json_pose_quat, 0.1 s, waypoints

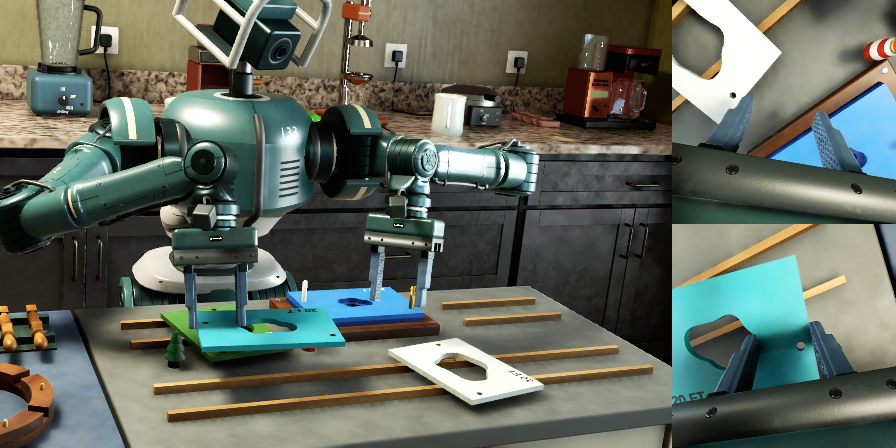R 530 -174 84, 33 -1 -94, -17 -98 -5, 53. L 472 124 81, 22 -12 -97, -76 -64 -9, 63. Base. Camera 1707 -528 537, -89 39 -25, 38 92 8
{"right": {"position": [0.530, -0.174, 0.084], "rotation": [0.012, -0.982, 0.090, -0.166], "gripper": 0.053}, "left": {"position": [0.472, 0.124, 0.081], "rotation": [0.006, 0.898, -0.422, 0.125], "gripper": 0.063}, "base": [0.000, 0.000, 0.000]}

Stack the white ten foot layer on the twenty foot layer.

{"right": {"position": [0.457, -0.109, 0.095], "rotation": [0.031, -0.984, 0.071, -0.162], "gripper": 0.047}, "left": {"position": [0.526, 0.161, 0.073], "rotation": [0.050, 0.789, -0.606, 0.084], "gripper": 0.055}, "base": [0.001, 0.000, 0.001]}
